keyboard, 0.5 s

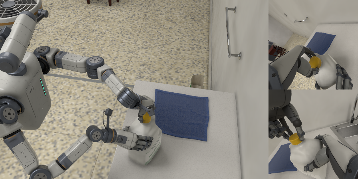R 19 1038 758, 47 61 64, 83 -6 -56, 96, tips 16 -9 123, 21 113 120, 4 112 123, -13 112 119, -28 104 102. L 50 964 795, -1 100 0, -64 -1 -77, 40, tips 15 -19 124, 24 -74 126, 6 -74 125, -10 -43 56, -22 -42 51. Camera 1234, 0 71 71, 100 0 0

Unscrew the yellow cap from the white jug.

R> x4 L> a1 f1 q6 z7 thumb -2 23 4 index 1 -13 1 middle 1 -12 2
